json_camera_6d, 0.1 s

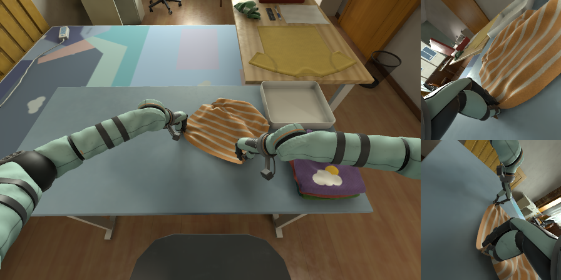R 105 57 608, 0 55 83, -74 -56 37, 0, tips 9 38 102, 19 41 104, 3 48 106. L -107 -38 719, 0 55 84, -49 73 -48, 0, tips 14 -32 105, 18 -42 105, 3 -36 104. Base. Head 0 50. Camera 1371, 0 -55 -83
{"right": {"position": [0.105, 0.057, 0.608], "rotation": [-0.672, 0.618, -0.408, -0.741, -0.561, 0.370], "gripper": 0.000, "thumb": [0.009, 0.038, 0.102], "index": [0.019, 0.041, 0.104], "middle": [0.003, 0.048, 0.106]}, "left": {"position": [-0.107, -0.038, 0.719], "rotation": [0.874, 0.405, -0.268, -0.486, 0.733, -0.477], "gripper": 0.000, "thumb": [0.014, -0.032, 0.105], "index": [0.018, -0.042, 0.105], "middle": [0.003, -0.036, 0.104]}, "base": [0.000, 0.000, 0.000], "head": [0.001, 0.874]}

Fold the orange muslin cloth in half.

{"right": {"position": [0.105, 0.054, 0.604], "rotation": [-0.665, 0.623, -0.412, -0.746, -0.556, 0.366], "gripper": 0.000, "thumb": [0.016, 0.059, 0.091], "index": [0.016, 0.028, 0.097], "middle": [0.004, 0.037, 0.100]}, "left": {"position": [-0.109, -0.040, 0.715], "rotation": [0.878, 0.403, -0.258, -0.478, 0.733, -0.484], "gripper": 0.000, "thumb": [0.017, -0.062, 0.089], "index": [0.015, -0.021, 0.094], "middle": [0.004, -0.029, 0.100]}, "base": [0.000, 0.000, 0.000], "head": [0.003, 0.871]}
